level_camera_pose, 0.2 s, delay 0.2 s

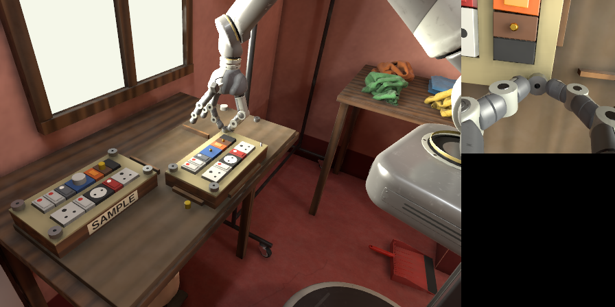R 16 472 852, -1 99 -10, -88 4 47, 16, tips 0 -21 175, 30 101 174, 0 18 177, -30 100 174. Camera 566, 4 57 82, 100 -7 0
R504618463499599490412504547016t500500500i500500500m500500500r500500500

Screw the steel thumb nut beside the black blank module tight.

R504618463499599489487510599001t500503499i500508495m500495499r500509495
